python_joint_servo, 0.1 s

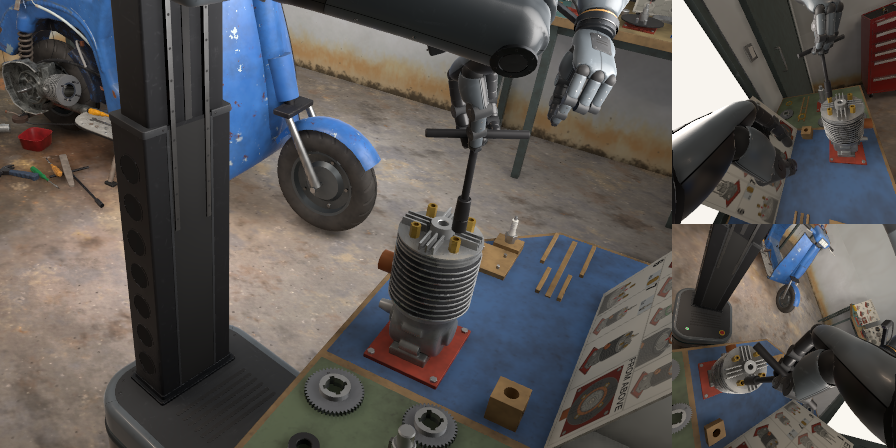R joints 81 47 -83 71 -53 77 68, 557 -40 394, 22 7 -97, -76 64 -13, 0, tips 19 39 123, 24 52 124, 6 54 124, -13 55 118. L joints 51 84 -62 106 125 -39 -30, 552 239 344, -11 -28 -95, -68 72 -13, 8, tips 17 -30 123, 25 -63 125, 6 -44 75, -13 -40 66. Torso joints 856. Base. Camera 911 -750 755, -52 66 -55, 75 66 9
right.servo_j([1.408, 0.814, -1.444, 1.234, -0.931, 1.339, 1.185])
right.gripper.move(0.000)
right.move_thumb(0.019, 0.039, 0.123)
right.move_index(0.024, 0.052, 0.124)
right.move_middle(0.006, 0.054, 0.124)
right.move_ring(-0.013, 0.055, 0.118)
left.servo_j([0.895, 1.474, -1.091, 1.846, 2.177, -0.675, -0.526])
left.gripper.move(0.008)
left.move_thumb(0.017, -0.030, 0.123)
left.move_index(0.025, -0.063, 0.125)
left.move_middle(0.006, -0.044, 0.075)
left.move_ring(-0.013, -0.040, 0.066)
torso.move(0.856)
base.move(0.000, 0.000, 0.000)

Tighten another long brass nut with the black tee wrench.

right.servo_j([1.426, 0.776, -1.450, 1.192, -0.934, 1.402, 1.116])
right.move_thumb(0.020, 0.064, 0.112)
right.move_index(0.023, 0.042, 0.120)
right.move_middle(0.006, 0.041, 0.116)
right.move_ring(-0.014, 0.053, 0.117)
left.servo_j([0.894, 1.475, -1.089, 1.846, 2.180, -0.675, -0.529])
left.move_thumb(0.017, -0.030, 0.124)
left.move_index(0.025, -0.064, 0.125)
